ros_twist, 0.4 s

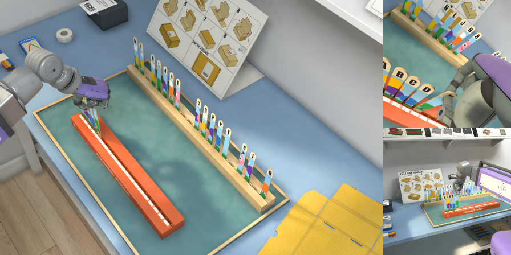R 585 267 154, -5 -4 -100, 99 15 -5, 0, tips 18 40 103, 20 51 102, 7 33 70, -8 28 65, -17 31 56. Base. Camera 464 -601 1101, 27 58 -77, 92 -38 4

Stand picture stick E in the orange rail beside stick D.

twist: {linear: {x: 0.001, y: -0.001, z: -0.025}, angular: {x: 0.00, y: 0.00, z: 0.00}}
gripper: {position: 0.000}
thumb: {thumb_x: 0.000, thumb_y: 0.000, thumb_z: 0.000}
index: {index_x: 0.000, index_y: 0.000, index_z: 0.000}
middle: {middle_x: 0.000, middle_y: 0.000, middle_z: 0.000}
ring: {ring_x: 0.000, ring_y: 0.000, ring_z: 0.000}
little: {little_x: 0.000, little_y: 0.000, little_z: 0.000}
cmd_vel: {linear: {x: 0.000, y: 0.000}, angular: {z: 0.000}}
